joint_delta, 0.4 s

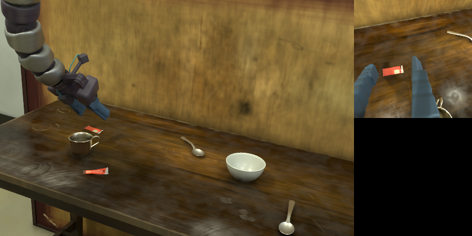R joints -61 20 19 27 22 -15 139, 553 430 79, 67 28 -69, 53 -83 19, 91. Torso joints 207. Camera 307 -834 592, 34 86 -37, 94 -34 6

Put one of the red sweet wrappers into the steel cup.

R478507515499459488578500
